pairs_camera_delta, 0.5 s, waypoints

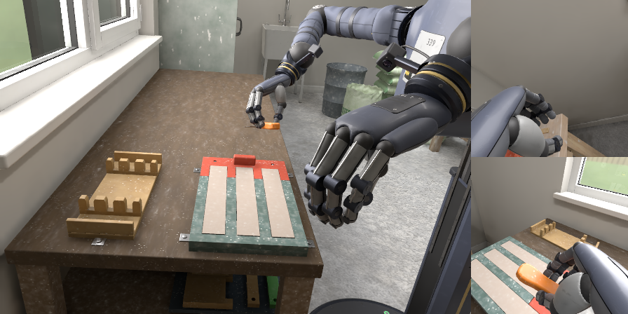R 82 -86 940, -1 99 -11, -93 -5 -36, 22, tips 17 28 124, 20 66 126, 5 64 126, -14 62 121, -22 46 102. L 107 52 396, -27 93 25, 88 12 46, 27, tips 15 -26 125, 21 -68 125, 4 -68 125, -12 -69 122, -28 -70 109. Base. Camera 1325, 6 -90 -42

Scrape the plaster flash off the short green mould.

R: position x=+5 y=-25 z=+118 rotation rx=+10.8 ry=-3.9 rz=+0.0 grip=-15 thumb thumb_x=+1 thumb_y=+35 thumb_z=-16 index index_x=+0 index_y=-23 index_z=-9 middle middle_x=+0 middle_y=-11 middle_z=-5 ring ring_x=+1 ring_y=-4 ring_z=-1 little little_x=+0 little_y=+0 little_z=+0 | L: position x=+0 y=+0 z=+0 grip=-1 thumb thumb_x=+0 thumb_y=+0 thumb_z=+0 index index_x=+0 index_y=+0 index_z=+0 middle middle_x=+0 middle_y=+0 middle_z=+0 ring ring_x=+0 ring_y=-1 ring_z=+0 little little_x=+0 little_y=-1 little_z=+0 | base forward=+0 left=+0 turn_left=+0.0
